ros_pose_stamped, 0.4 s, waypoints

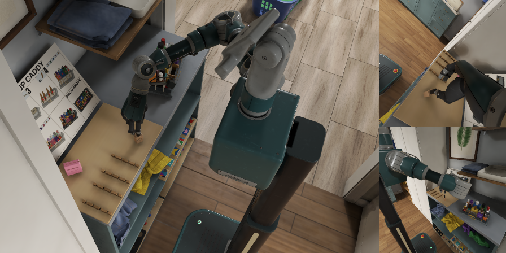R 418 -96 129, 0 4 -100, -8 100 4, 31, tips 15 23 124, 24 69 125, 6 70 126, -10 41 58, -22 40 52. Base. Camera 42 571 1321, 15 -52 -84, -93 -36 6
pose: {position: {x: 0.4179, y: -0.0964, z: 0.1293}, orientation: {x: 0.039, y: -0.999, z: -0.022, w: 0.001}}
gripper: {position: 0.0313}
thumb: {thumb_x: 0.0146, thumb_y: 0.0235, thumb_z: 0.1243}
index: {index_x: 0.0242, index_y: 0.0691, index_z: 0.1255}
middle: {middle_x: 0.0057, middle_y: 0.0705, middle_z: 0.1256}
ring: {ring_x: -0.0102, ring_y: 0.0413, ring_z: 0.0582}
little: {little_x: -0.0220, little_y: 0.0403, little_z: 0.0525}
base: {forward: 0.0000, left: 0.0000, turn_left: 0.000}

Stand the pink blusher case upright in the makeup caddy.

pose: {position: {x: 0.3837, y: -0.0448, z: 0.1477}, orientation: {x: 0.040, y: -0.999, z: -0.022, w: 0.003}}
gripper: {position: 0.0678}
thumb: {thumb_x: 0.0146, thumb_y: 0.0058, thumb_z: 0.1243}
index: {index_x: 0.0242, index_y: 0.0881, index_z: 0.1255}
middle: {middle_x: 0.0067, middle_y: 0.0885, middle_z: 0.1256}
ring: {ring_x: -0.0102, ring_y: 0.0387, ring_z: 0.0636}
little: {little_x: -0.0205, little_y: 0.0386, little_z: 0.0577}
base: {forward: 0.0000, left: 0.0002, turn_left: 0.000}
